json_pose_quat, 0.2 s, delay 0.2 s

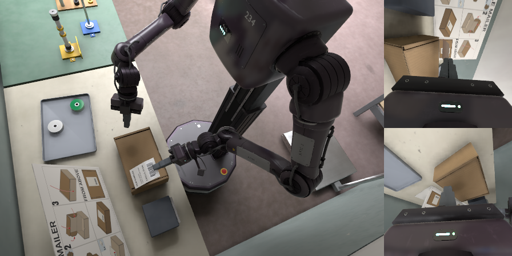R 444 -73 935, 25 38 -89, -83 56 0, 0. L 409 138 944, 93 -7 -36, 36 -3 93, 0. Base. Camera 519 358 1819, -31 -32 -90, -88 45 15
{"right": {"position": [0.444, -0.073, 0.935], "rotation": [0.204, -0.455, 0.860, 0.110], "gripper": 0.000}, "left": {"position": [0.409, 0.138, 0.944], "rotation": [0.416, 0.604, 0.561, 0.385], "gripper": 0.000}, "base": [0.000, 0.000, 0.000]}

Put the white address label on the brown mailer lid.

{"left": {"position": [0.413, 0.048, 0.946], "rotation": [0.404, 0.609, 0.570, 0.377]}}
